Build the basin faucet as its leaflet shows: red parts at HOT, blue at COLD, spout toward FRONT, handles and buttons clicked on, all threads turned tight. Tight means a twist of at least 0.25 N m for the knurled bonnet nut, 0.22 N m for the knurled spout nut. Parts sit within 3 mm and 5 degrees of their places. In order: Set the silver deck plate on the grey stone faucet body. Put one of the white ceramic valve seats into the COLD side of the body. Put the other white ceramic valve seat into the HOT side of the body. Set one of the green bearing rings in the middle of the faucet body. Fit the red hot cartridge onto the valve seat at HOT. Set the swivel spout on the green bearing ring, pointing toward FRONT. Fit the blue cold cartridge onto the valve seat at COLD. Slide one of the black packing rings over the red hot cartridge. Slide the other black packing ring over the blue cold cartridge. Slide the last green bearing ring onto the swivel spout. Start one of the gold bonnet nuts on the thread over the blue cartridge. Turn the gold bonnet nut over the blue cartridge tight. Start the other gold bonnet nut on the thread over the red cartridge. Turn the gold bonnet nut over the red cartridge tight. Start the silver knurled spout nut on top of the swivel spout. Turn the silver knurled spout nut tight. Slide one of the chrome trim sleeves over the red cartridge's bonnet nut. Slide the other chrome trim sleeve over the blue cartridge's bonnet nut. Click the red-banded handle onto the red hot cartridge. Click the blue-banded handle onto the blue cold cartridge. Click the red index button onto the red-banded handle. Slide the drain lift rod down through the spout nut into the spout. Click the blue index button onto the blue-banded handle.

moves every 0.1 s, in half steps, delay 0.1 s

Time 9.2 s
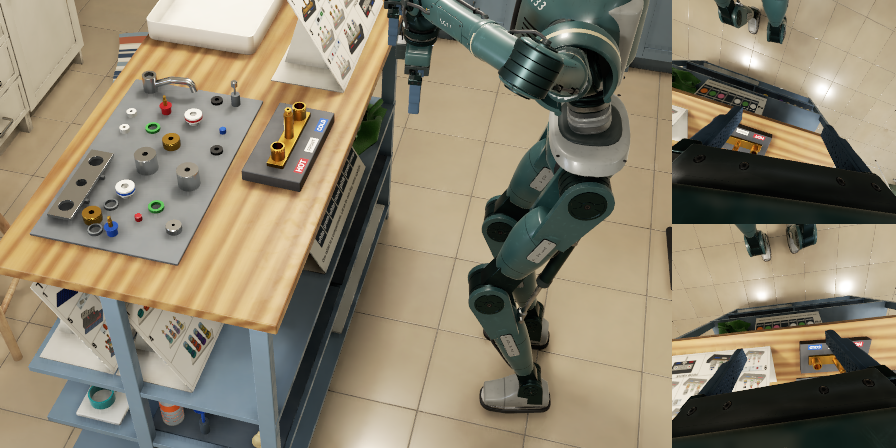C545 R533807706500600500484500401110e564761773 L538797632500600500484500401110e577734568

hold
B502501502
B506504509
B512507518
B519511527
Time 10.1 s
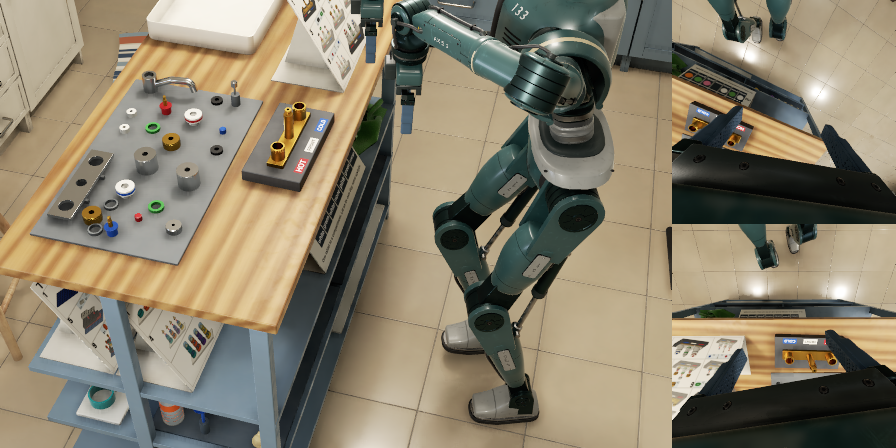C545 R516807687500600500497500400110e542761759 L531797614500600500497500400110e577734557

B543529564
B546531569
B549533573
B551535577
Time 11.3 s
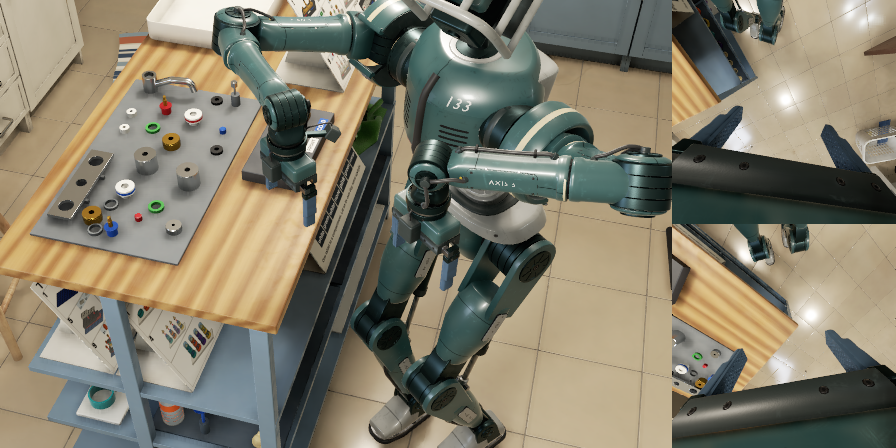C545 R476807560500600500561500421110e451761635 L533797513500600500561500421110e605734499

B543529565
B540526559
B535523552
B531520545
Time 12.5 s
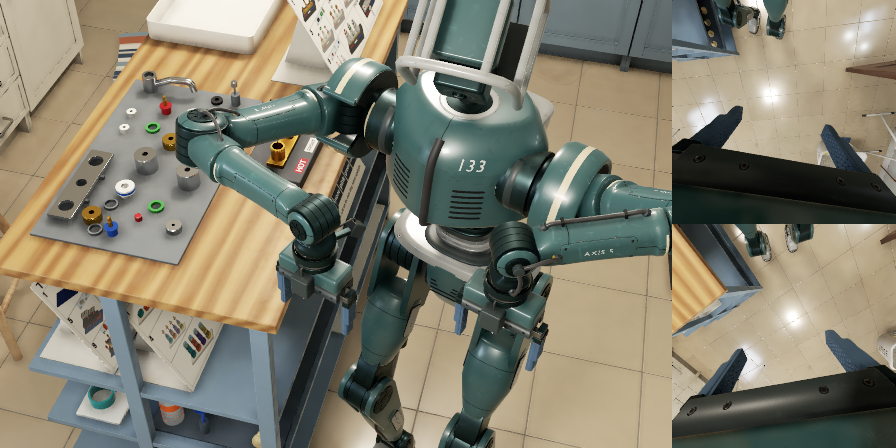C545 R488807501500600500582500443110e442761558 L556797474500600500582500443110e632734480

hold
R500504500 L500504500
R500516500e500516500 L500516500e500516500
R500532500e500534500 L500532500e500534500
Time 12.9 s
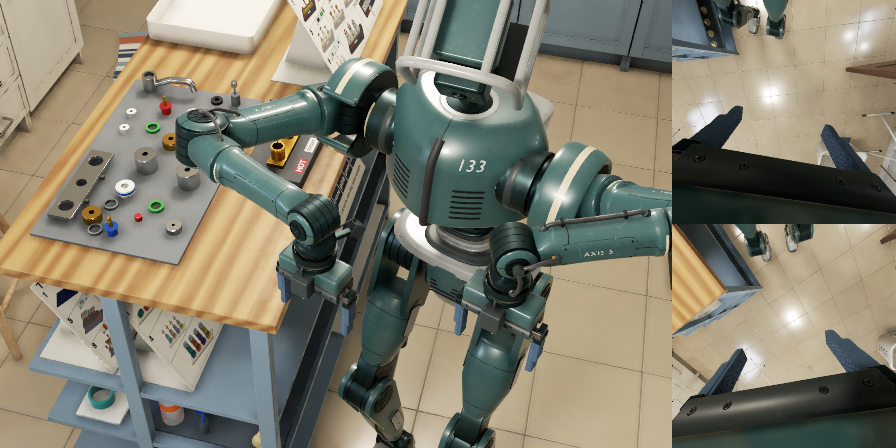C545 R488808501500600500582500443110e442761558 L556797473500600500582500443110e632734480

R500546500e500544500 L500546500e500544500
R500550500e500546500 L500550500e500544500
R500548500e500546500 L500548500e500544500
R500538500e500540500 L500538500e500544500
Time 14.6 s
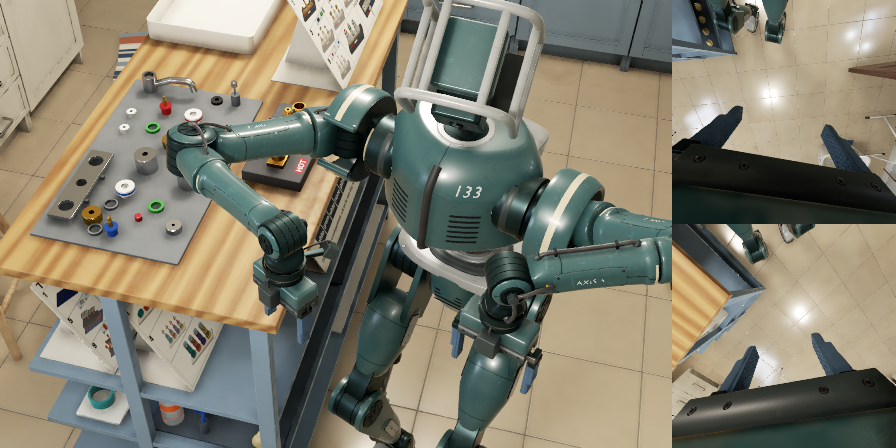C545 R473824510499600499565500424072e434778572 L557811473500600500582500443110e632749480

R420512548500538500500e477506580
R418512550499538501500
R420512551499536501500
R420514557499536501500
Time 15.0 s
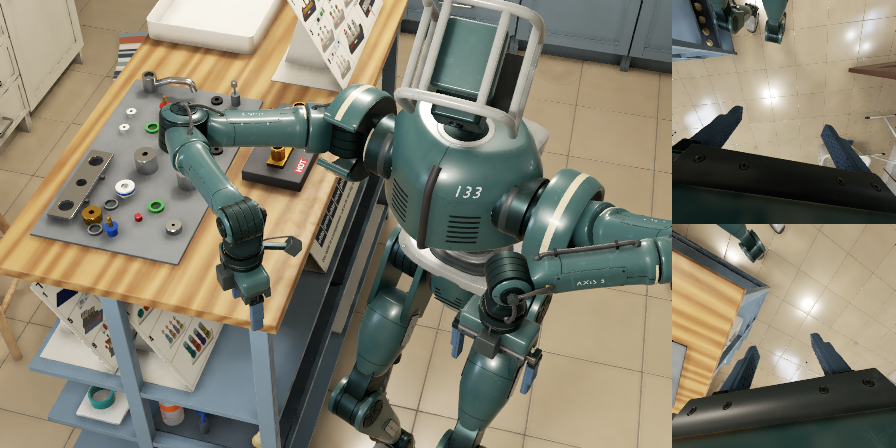C545 R456827520499600498541499409072e428781589 L557811473500600500582500443110e632749480

R420514562499538501500
R420512568499538501500
R422512569499538501500
R432512565499536501500
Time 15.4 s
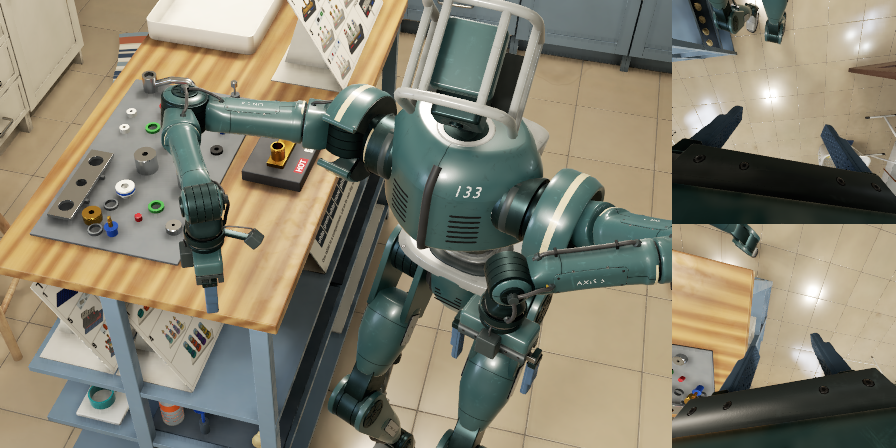C545 R439830534497600498514498401072e427785608 L557811473500600500582500443110e632749480

R441512560499536501500
R446510559500538500500
R446510559500538500500
R447510560499538501500
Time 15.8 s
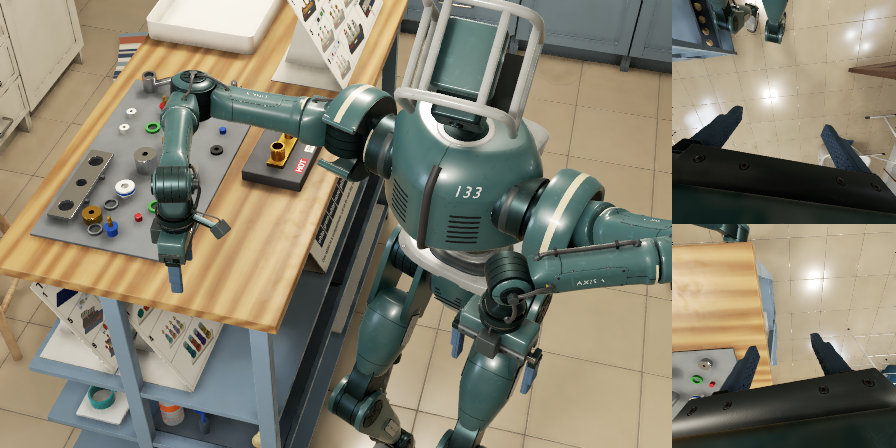C545 R426832548496600497486497401072e430788622 L557811473500600500582500443110e632749480

R447512563499538501500
R446512564499536501500
R447510566499536501500
R447510568499538501500
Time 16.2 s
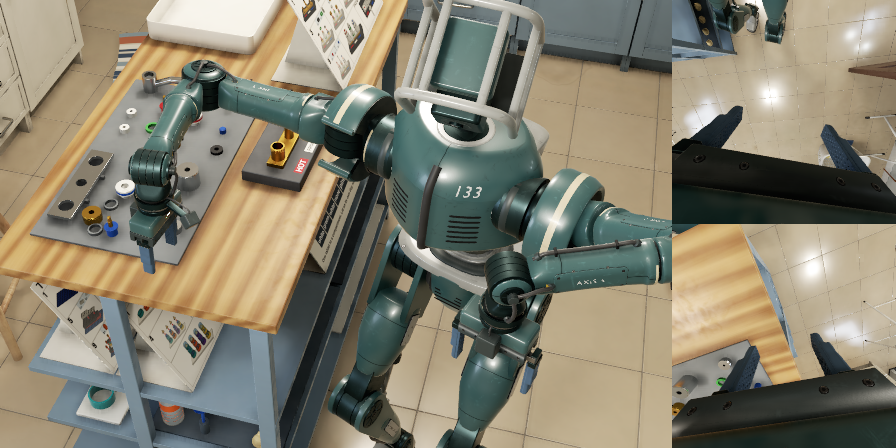C545 R414835561495600497459496409072e434790634 L557811473500600500582500443110e632749480

R446512570499538501500
R447512571500536500500
R448512574500536500500
R446512576499538501500
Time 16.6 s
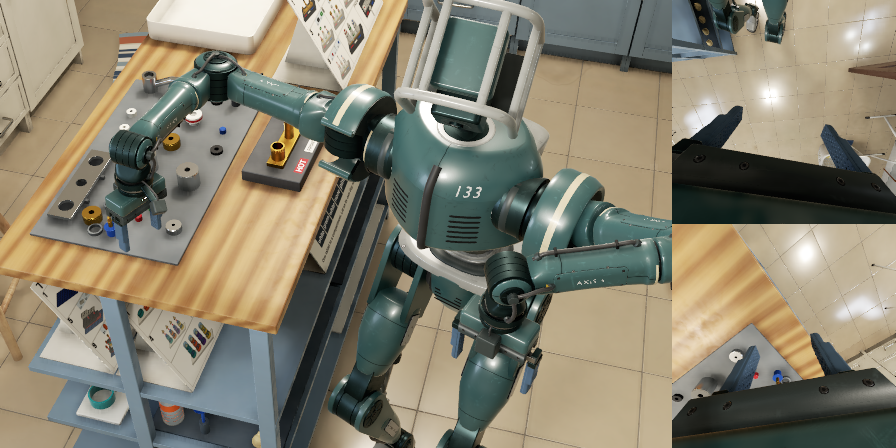C545 R403837576494600498435495424072e439792643 L557811473500600500582500443110e632749480

R448512574499538501500
R446512573499538501500
R446512573499538501500e512510517 Le499500499
R448512574499536501500
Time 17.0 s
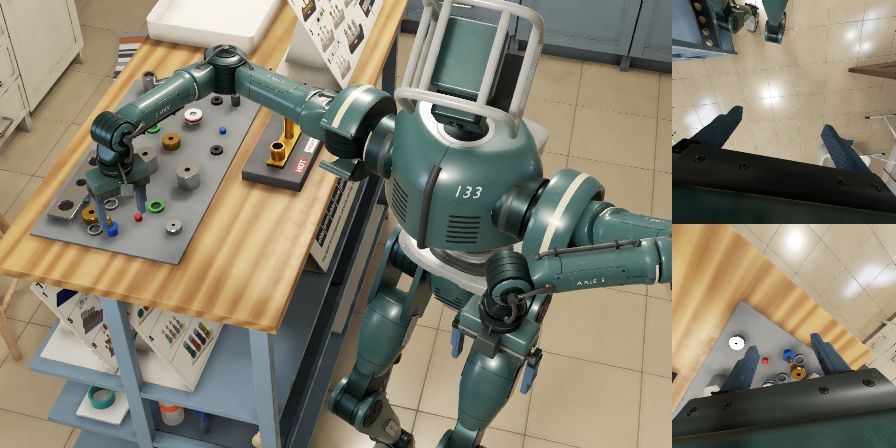C545 R391840593493600499416494446072e443792649 L557811473500600500582500443110e632749480

R448512574499536501500
R448512574500538500500
R448512574499538501500
R448512574500536503500
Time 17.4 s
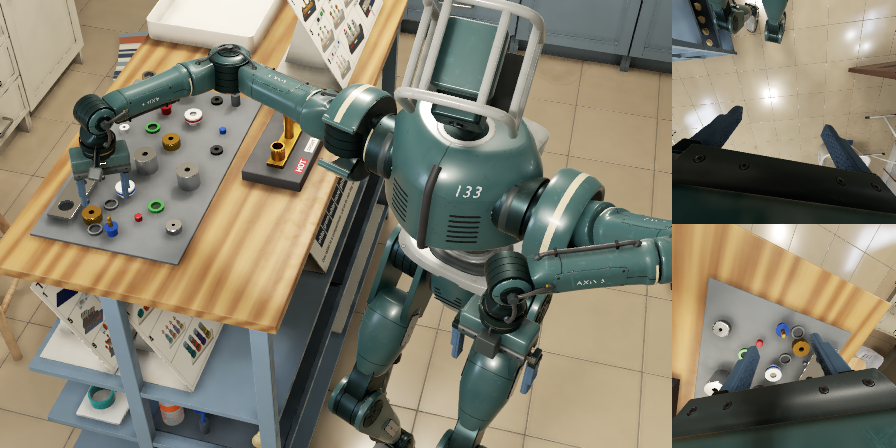C545 R380842609493600500405493471072e445793651 L557811473500600500582500443110e632749480

R446512576500538503500
R446512573499538501500
R447512571499536501500
R450512568499536501500
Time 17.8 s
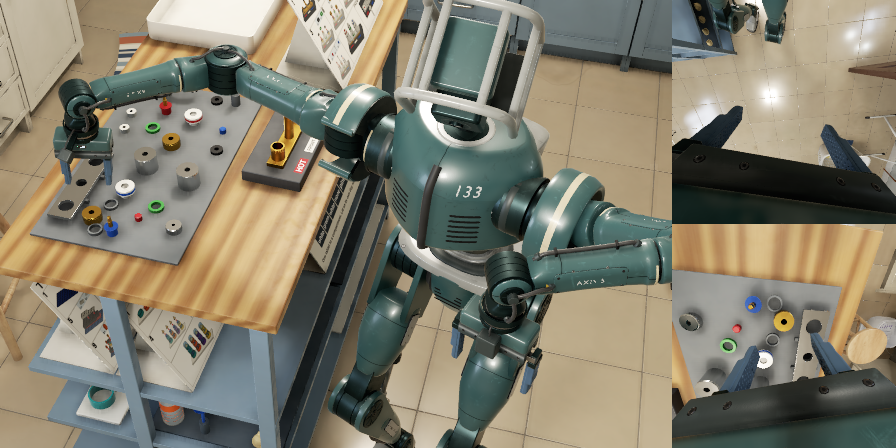C545 R368845625492600501400492499072e443793648 L557811473500600500582500443110e632749480

R456512562499534501500
R465516547500528503500
R477518528501520501500
R489510512
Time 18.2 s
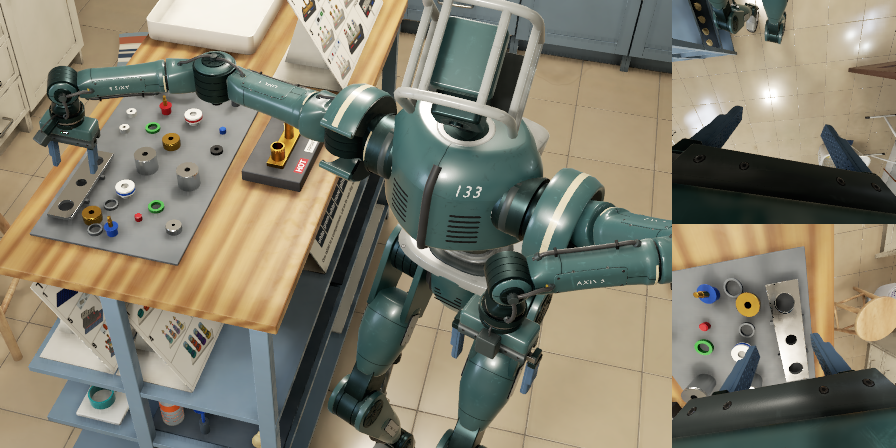C545 R359848639492600502403492524072e438792641 L556811473500600500582500443110e632749480

R497502503
hold
hold
hold
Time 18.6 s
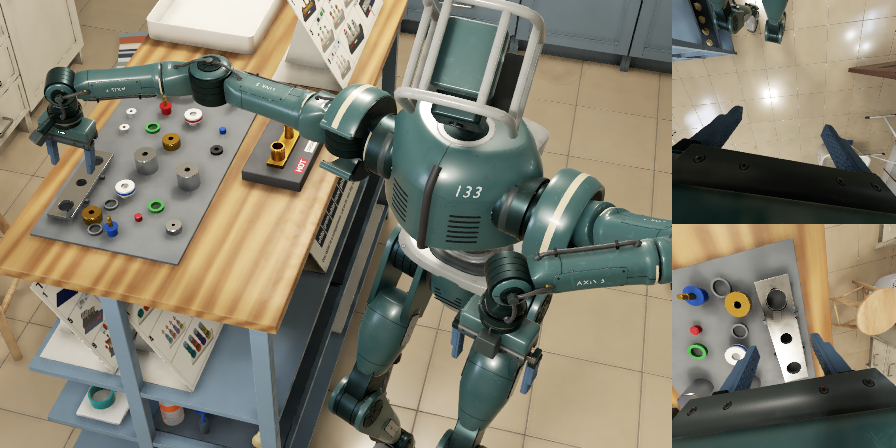C545 R358849641492600503404491528072e437792639 L557811473500600500582500443110e632749480

hold
R499502499
hold
R500502500
hold
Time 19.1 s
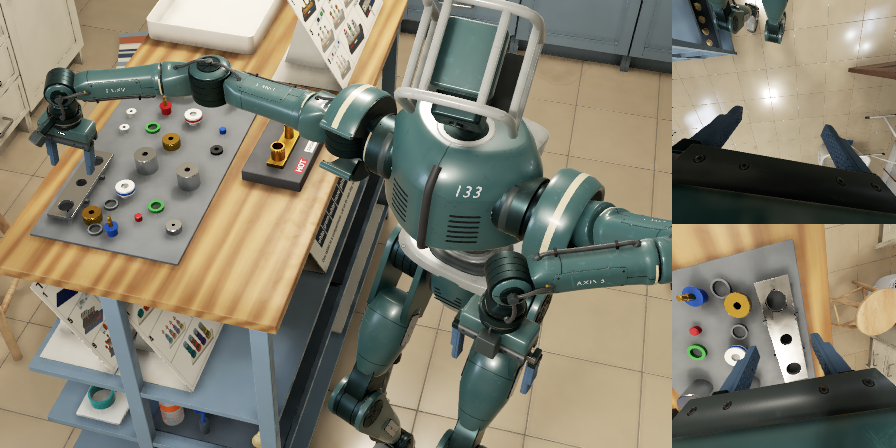C545 R357849640492600503404491527072e437792639 L557811473500600500582500443110e632749480

hold
R500526511499500501500
R501554523
R501564528500500503500
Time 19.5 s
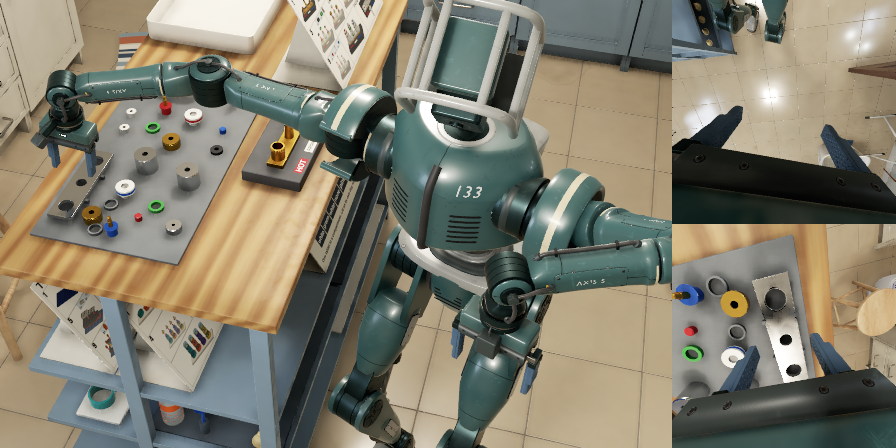C545 R358853642491600502404491528072e437792639 L557811473500600500582500443110e632749480

R498562523
R499552516
R499540504500500500477
R500524500
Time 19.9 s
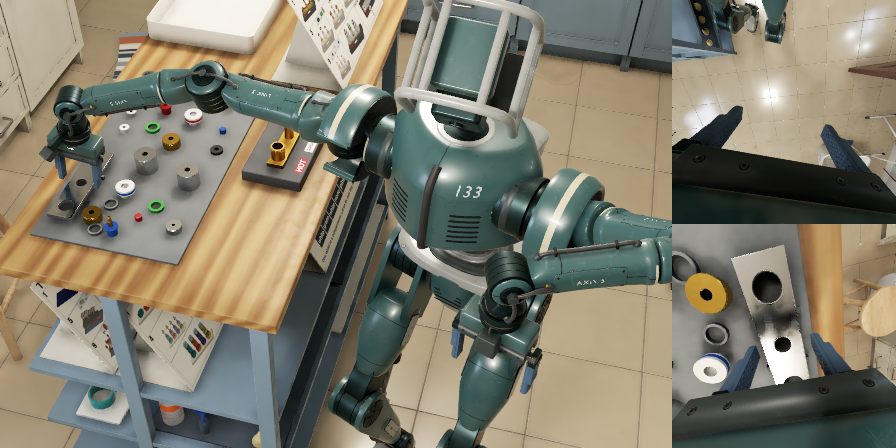C545 R358865646490599503404490528072e436795638 L557811473500600500582500443110e632749480

R500510500
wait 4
R500500500500500500490
hold
R501500501
hold
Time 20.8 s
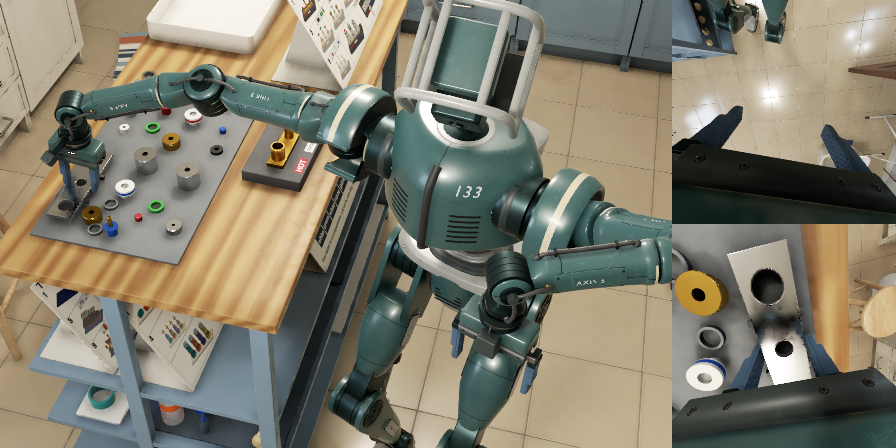C545 R358868646490599503404490527056e435796636 L557811473500600500582500443110e632749480

hold
hold
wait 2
R503478497
R508456494
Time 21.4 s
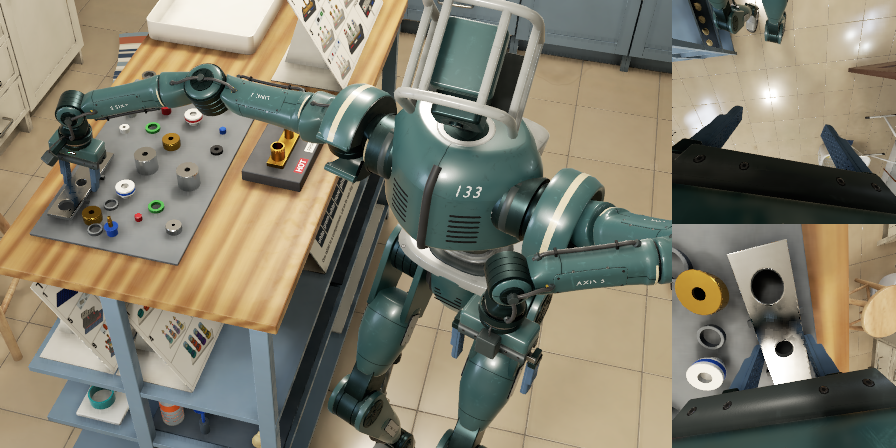C545 R358868646490599503404490527056e436796637 L557811473500600500582500443110e632749480

R526450481
R547456464
R562460454
R572464446
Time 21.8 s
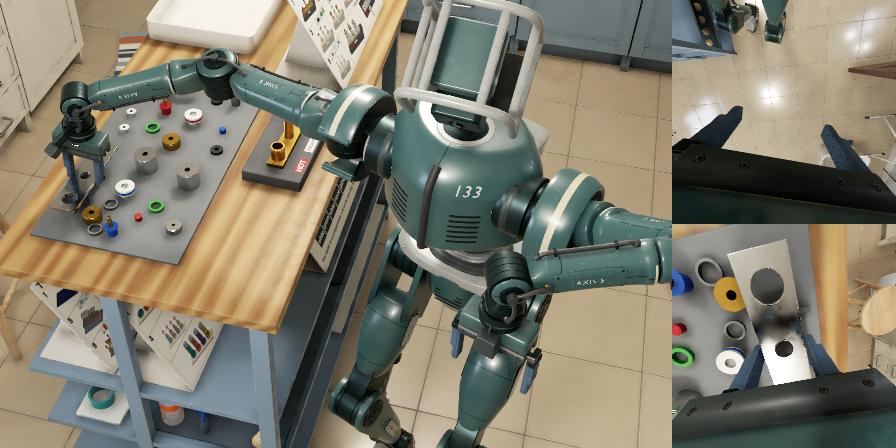C545 R363859642490599503404489527056e442792647 L556811473500600500582500443110e632749480

R578466439
R583466438
R583466438e535498533
R581468436500502497500e528502523
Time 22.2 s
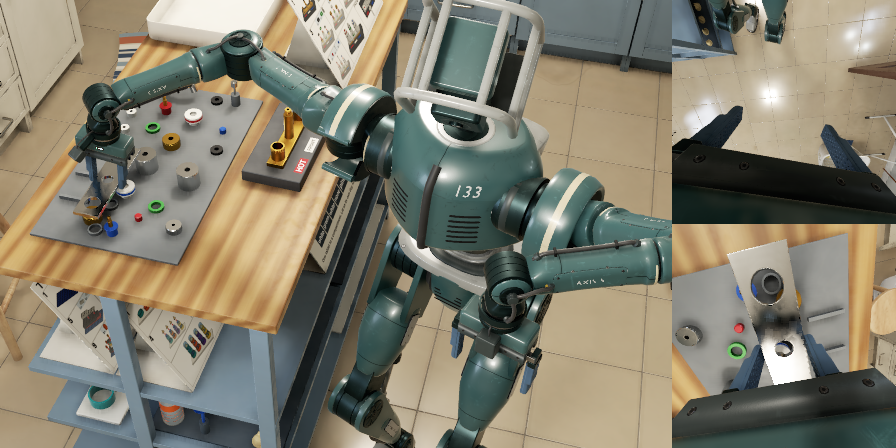C545 R380851630489599503405489527056e453790659 L556811473500600500582500443110e632749480

R581470436
R581468436
R583466438499500499500
R583468438
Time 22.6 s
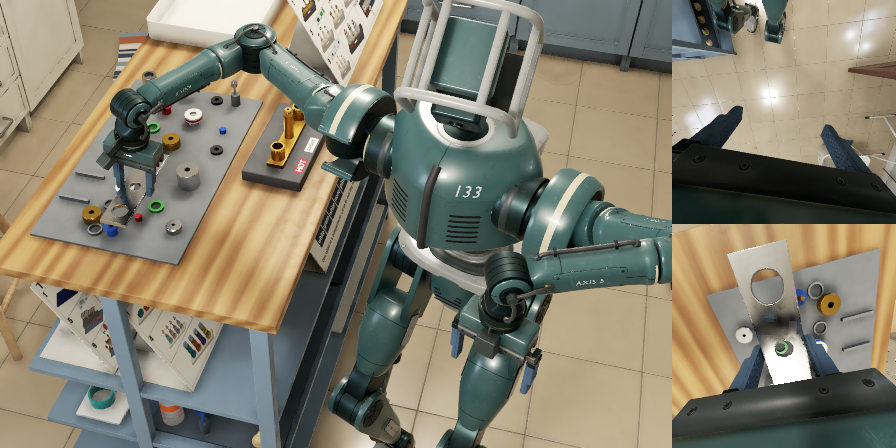C545 R397844616489599503405489528056e458789663 L556811473500600500582500443110e632749480

R583468438e500504500
R581468436e493510496
R581468436
R580470438500500497500
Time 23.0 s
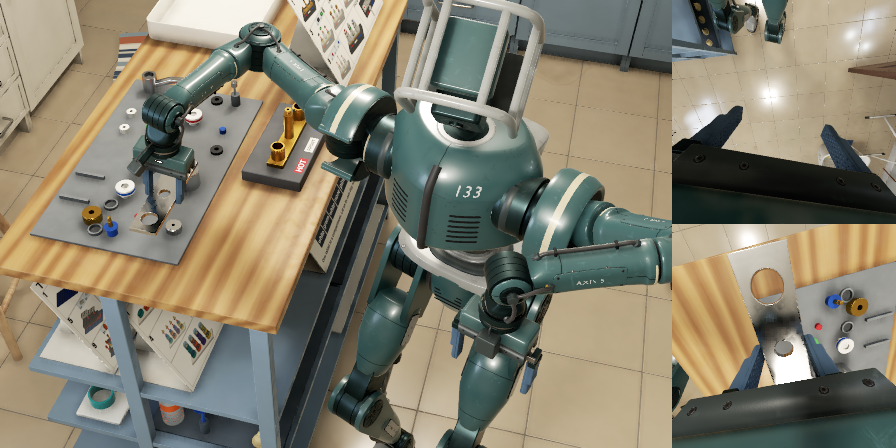C545 R414837603489599503405489529056e459790664 L556811473500600500582500443110e632749480

R569478447
R552492458
R533500473500500497500
hold
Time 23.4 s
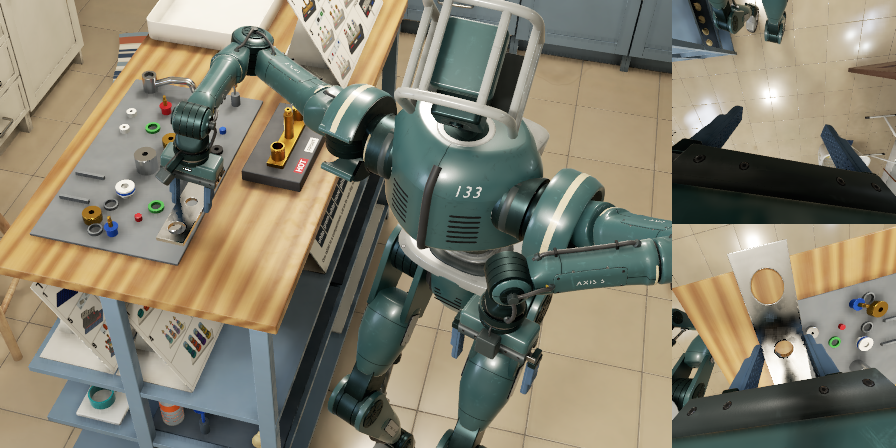C545 R429833592489599503405489529056e455790661 L557811473500600500582500443110e632749480

hold
hold
hold
hold
R501498499
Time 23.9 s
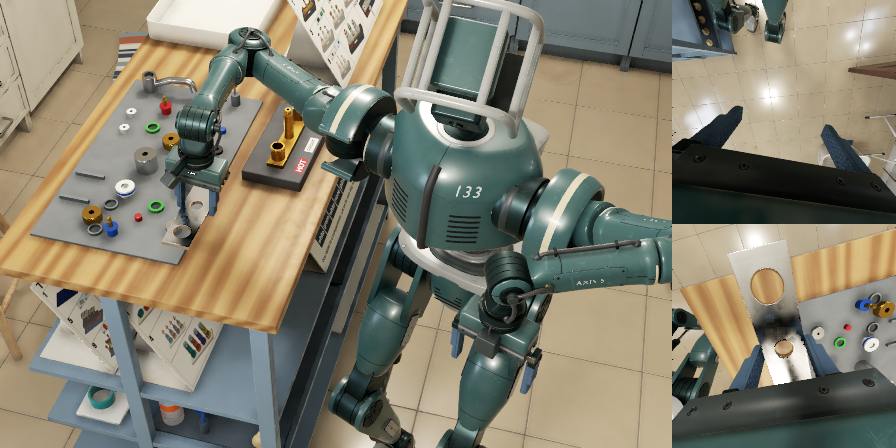C545 R430833590490599503405490529056e454790660 L556811473500600500582500443110e632749480

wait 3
B497499500
B490498500
R499498501 B480497499
B470496499
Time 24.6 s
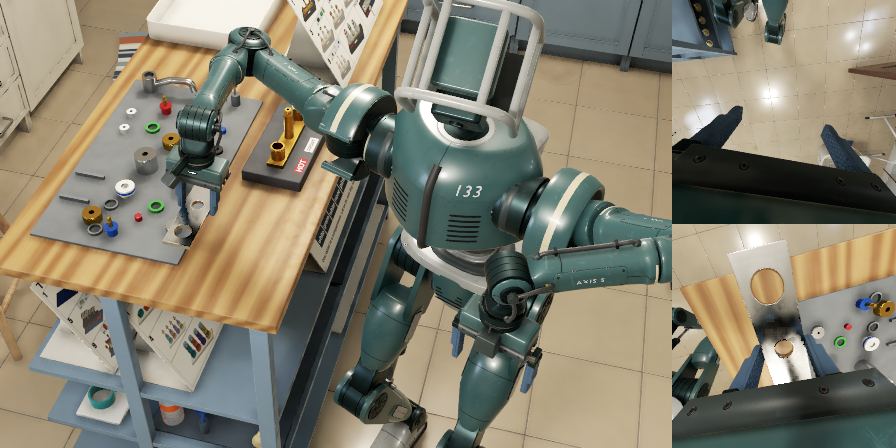C545 R431833591490599503405490529056e454790661 L557812475500600500582500443110e632749482

B460495499
B452493499
B445492499
B439491499
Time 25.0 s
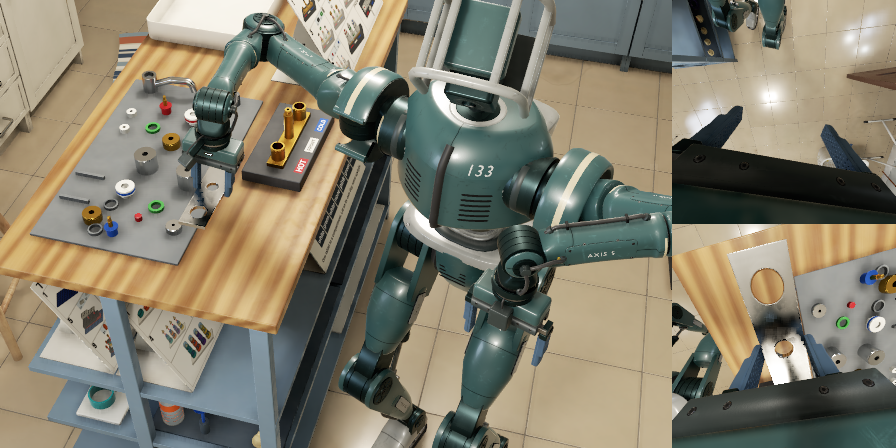C545 R438833606490599503405490529056e462790676 L564812489500600500582500442110e640749496

B435491499
B433490499
B433490499
B435491499
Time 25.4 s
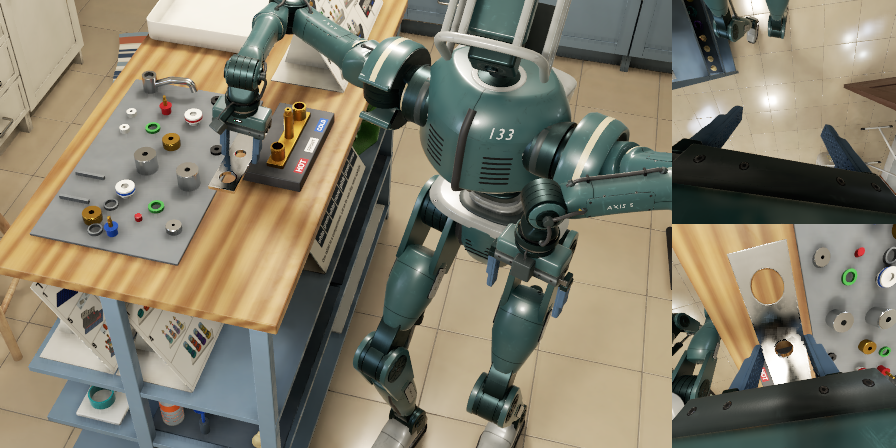C545 R451833632490599503405490530056e475790701 L577811514500600500582500442110e652749520

B437491499
B441492499
B448493499
B455494499
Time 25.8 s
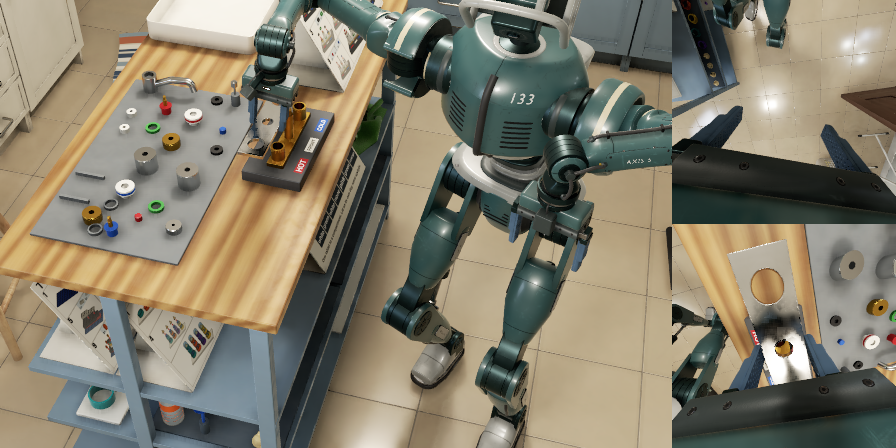C545 R464833657490599503405490530056e488790726 L589811539500600500581500442110e665749545

B464494499
B473496500
B483497500
hold
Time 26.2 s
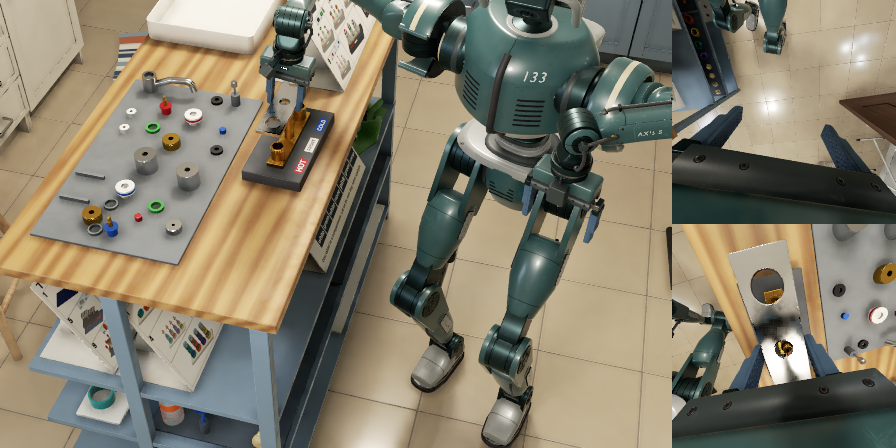C545 R472833672490599503405490530056e496790741 L597811554500600500581500442110e672749559

hold
hold
hold
hold
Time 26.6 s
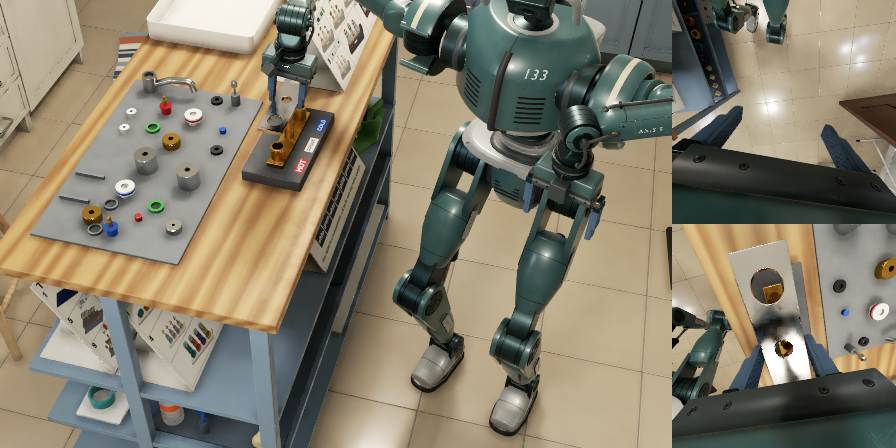C545 R472833673490599503405490530056e497790742 L597812555500600500581500442110e673749561

hold
hold
R501504514
R502510527500502500500
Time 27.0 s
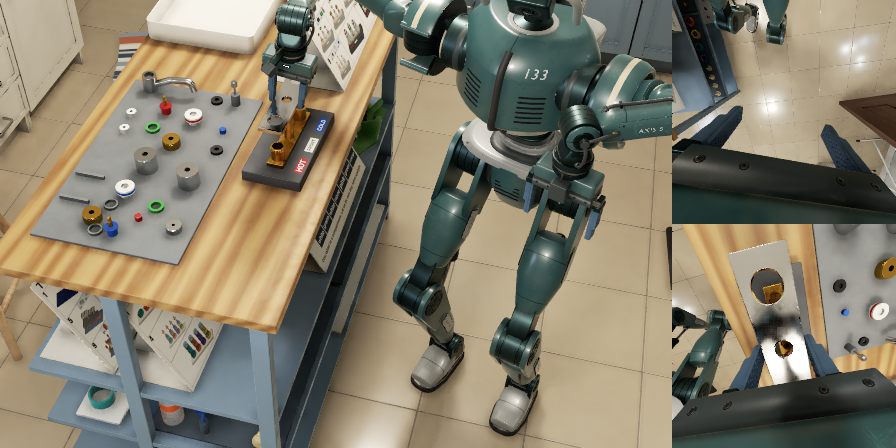C545 R472833673490599503405490530056e497790743 L597811555500600500581500442110e673749561

R502514527
R502516518500502500500
R502512510
hold
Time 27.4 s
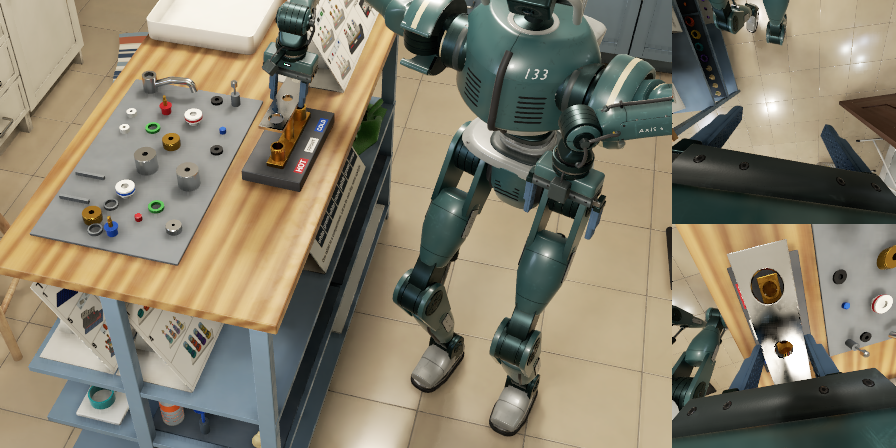C545 R473836678490599503406490531056e502789747 L597811555500600500581500442110e673749561

hold
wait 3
R499498499
hold
hold
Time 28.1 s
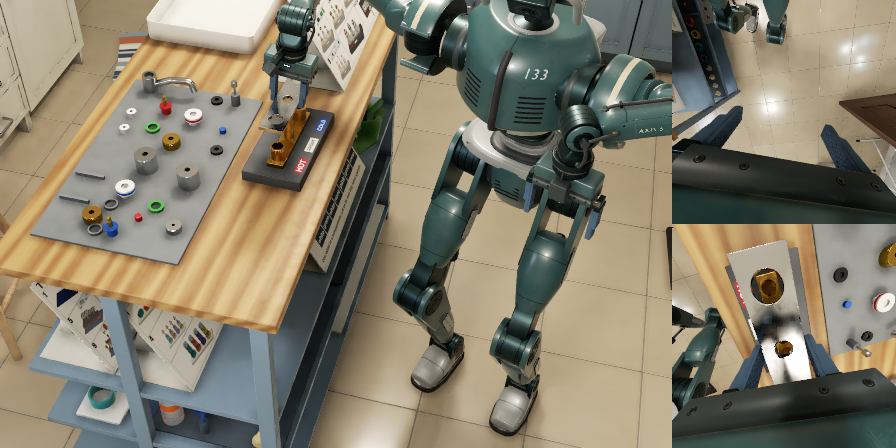C545 R473836679490599503406490531056e502789747 L597811555500600500581500442110e673749561

hold
R500512500
R499528499499498501500
R500536500
R501534499
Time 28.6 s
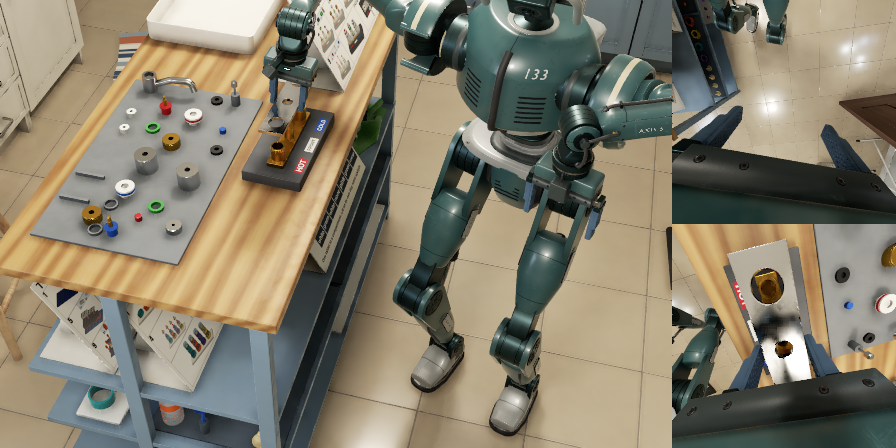C545 R473839678490599503406490531056e503789747 L597811555500600500581500442110e673749561

R501532499
R500534500
R500542500
R500550500501500501500e493504496
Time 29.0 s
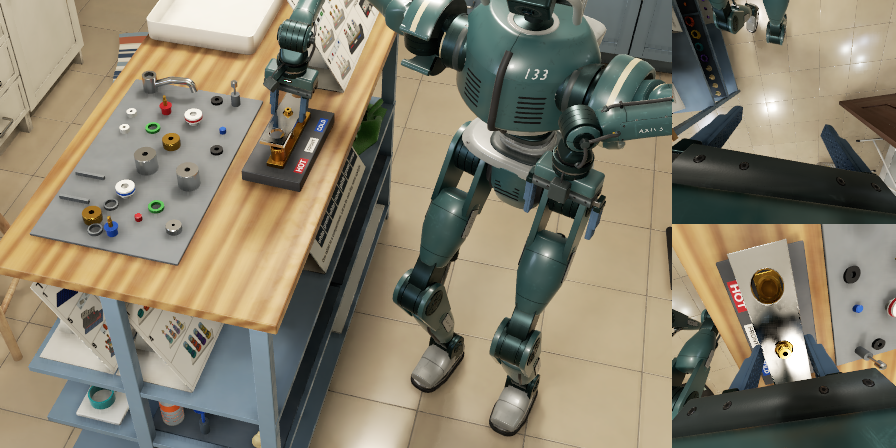C545 R473847678490599503405490531056e503788747 L597811555500600500581500442110e673749561

R500554500
R500550500
R501538501
R500522500
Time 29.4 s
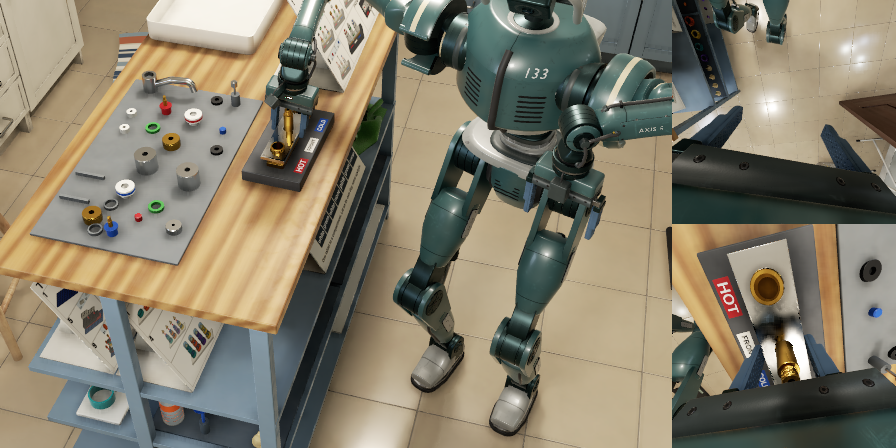C545 R473859678490599503405489531056e501788746 L597811555500600500581500442110e673748561

R500510500
hold
hold
R500500500
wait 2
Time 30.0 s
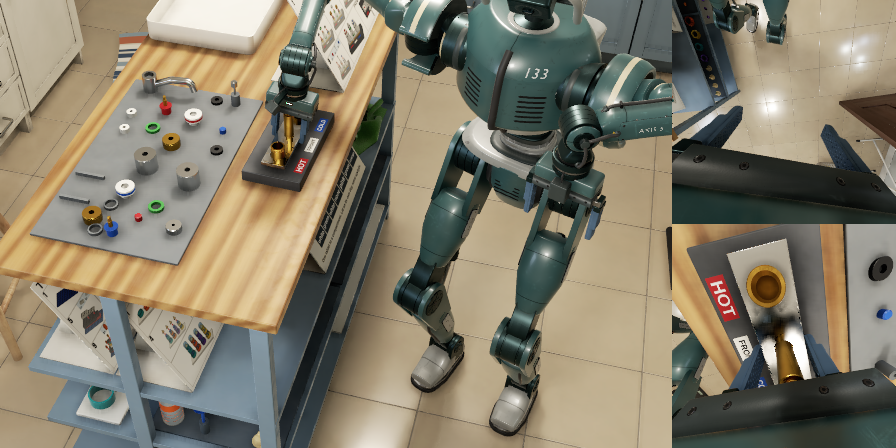C545 R473862678490599503405489531056e500788745 L598811555500600500581500442110e673748561

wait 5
R500500500500500500510
hold
hold
hold
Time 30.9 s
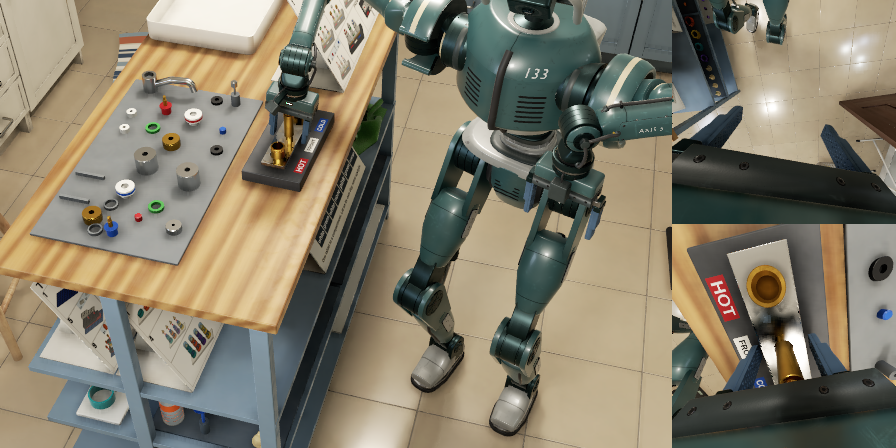C545 R473862678490599503405489531066e500788745 L598811555500600500581500442110e673748561

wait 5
R501500501
hold
hold
R500496500
R500478500
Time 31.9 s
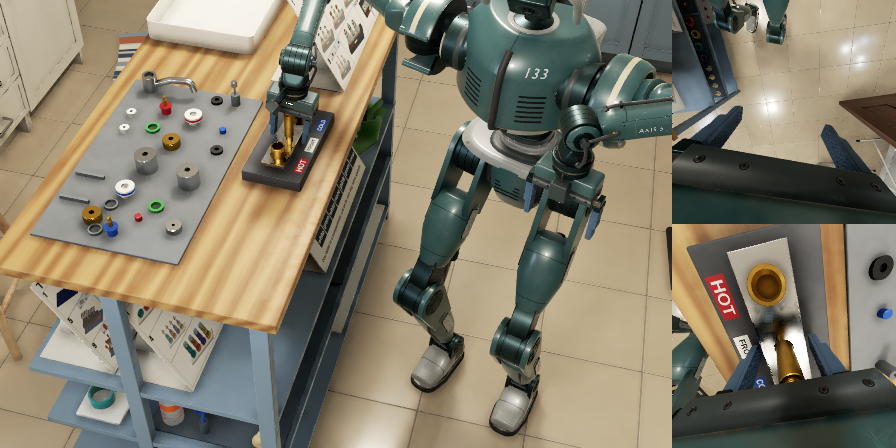C545 R473861679490599503405489531066e500788745 L598811555500600500581500442110e673748561

R499458499
R500442500
R500436500
R500434500
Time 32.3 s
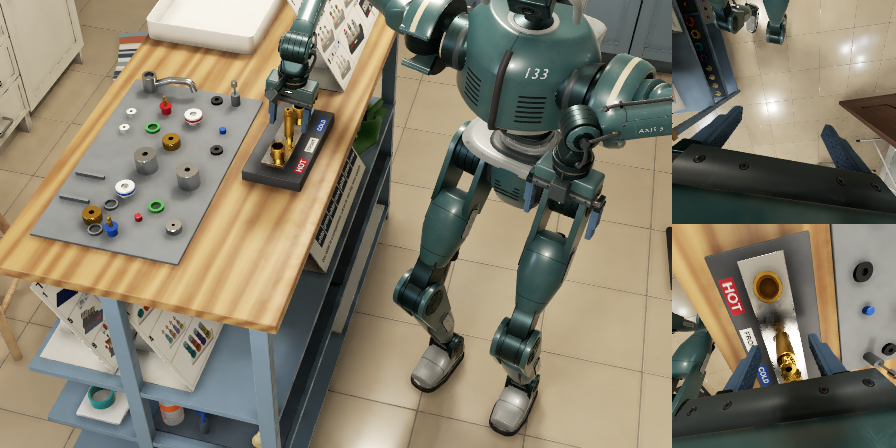C545 R473852678489599503405489531066e502787746 L598811555500600500581500442110e673748561

R499434501500502500500
R486446509499514499500e501510501
R468464517497526500474
R451482526497534500500
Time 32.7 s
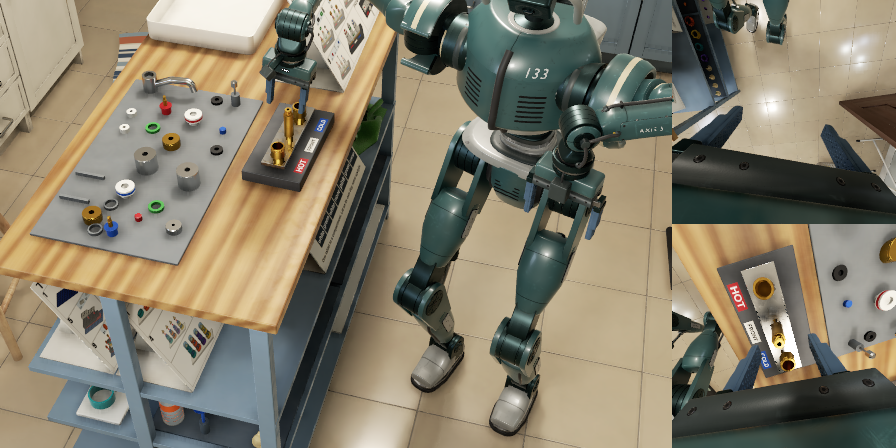C545 R471839680490599503408489537066e503788747 L598811555500600500581500442110e673748561

R439494533496536502500
R432498538496538502500
R431500539496538502500
R429502538496536502500e493506496
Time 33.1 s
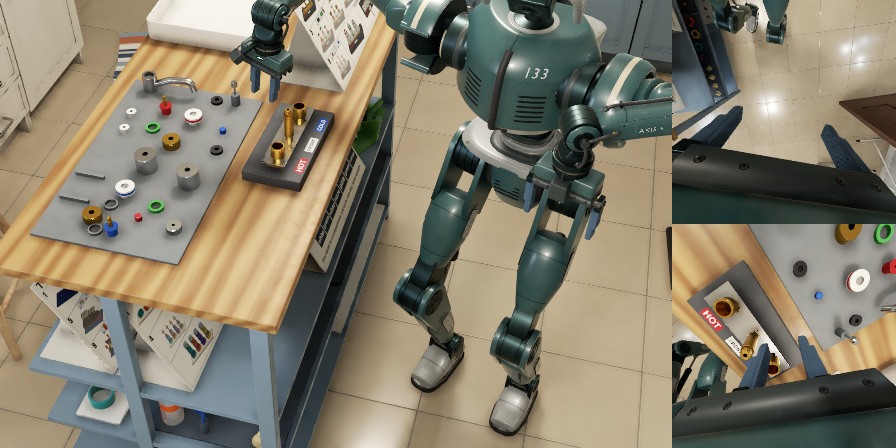C545 R457837687490599503422490561040e504788748 L598811555500600500581500442110e673748561

R429502538496536502500
R429500538497536500500
R429500538497538500500
R429500538496538502500
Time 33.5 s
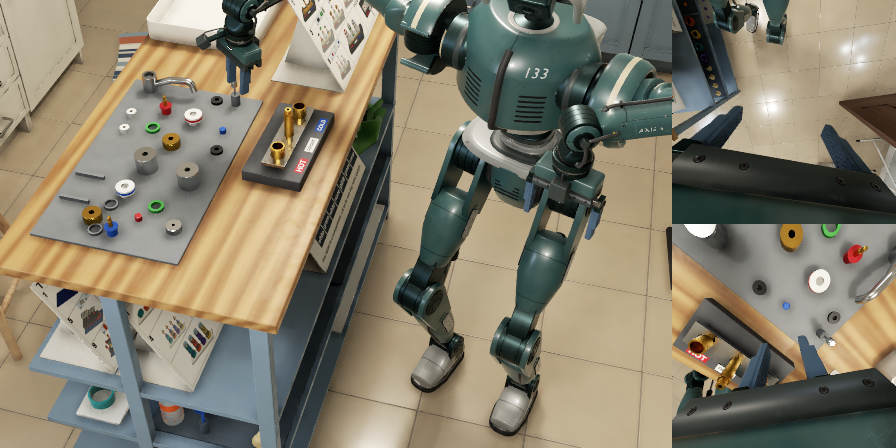C545 R442838696491600503441492581040e501789746 L598811555500600500581500442110e673748561

R429500538497538503500
R429500538497536503500
R429502538496536502500
R429502538496536502500
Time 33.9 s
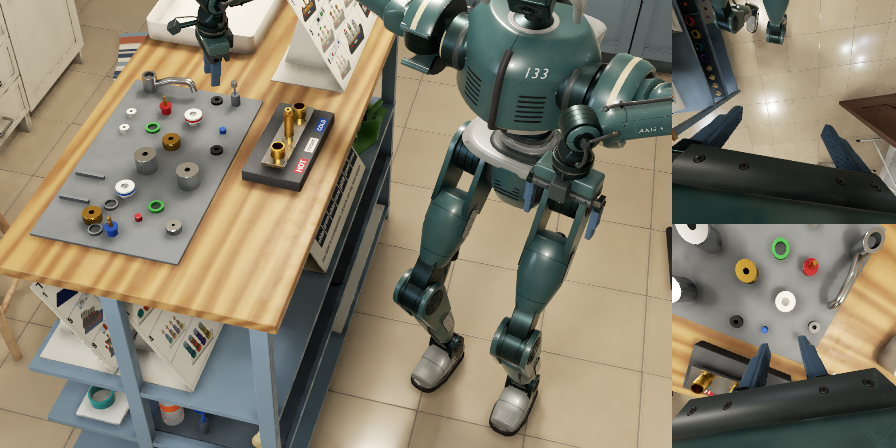C545 R427838704490600502466494594040e496788742 L598811555500600500581500442110e673748561

R429500538496538502500
R429500538497538503500
R429502538497536503500
R432502535497536503500
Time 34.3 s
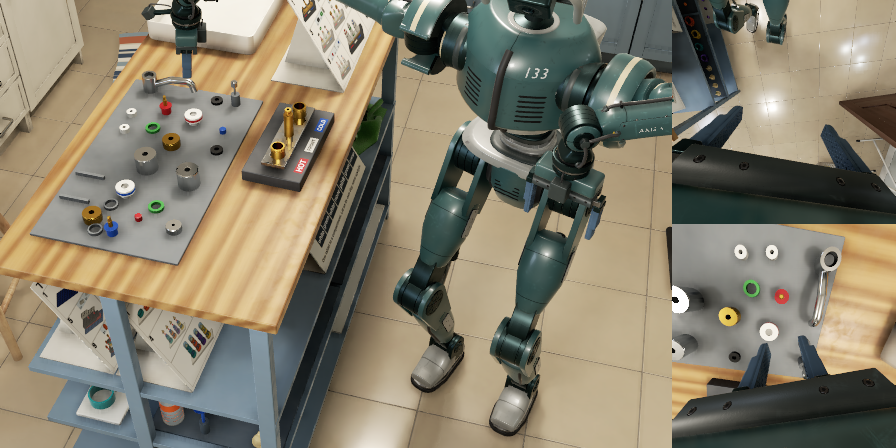C545 R411838713490600502494497600040e489789734 L598811555500600500581500442110e673748561

R439504531496534502500
R454508523499528501500
R472512515499520501500
R486508506
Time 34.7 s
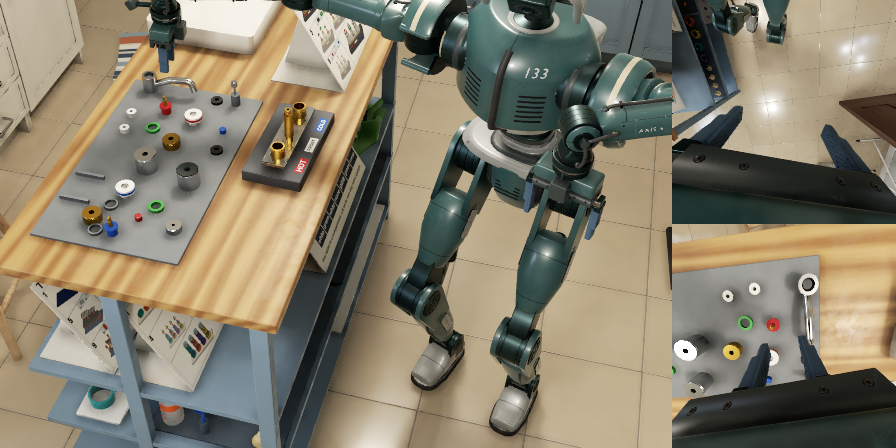C545 R400839719490600502517500599040e480791723 L597811555500600500581500442110e673748561

R494502503501502501500
hold
hold
B501499500
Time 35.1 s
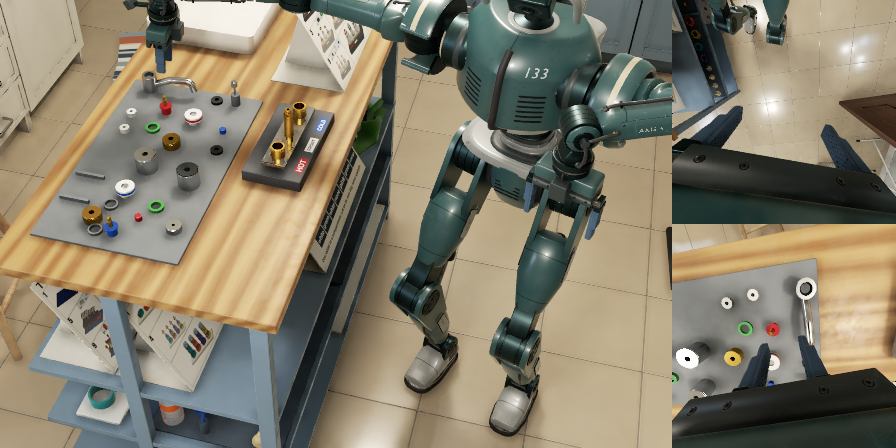C545 R399840719490599502519500598040e479791721 L598811555500600500581500442110e673748561

B508495500
R500502500 B521487499
B533480499
B540476499
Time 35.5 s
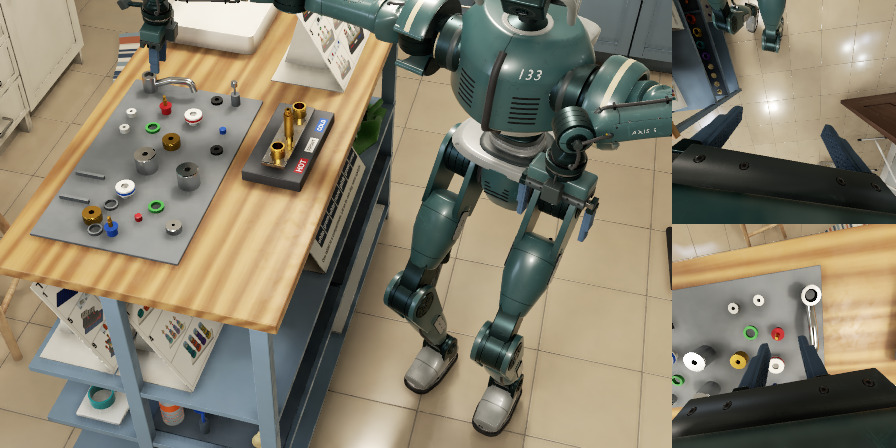C545 R393839717489599502519500598040e475791719 L592811553500600500581500442110e668748559

B539476499
B530481499
B516490499
hold
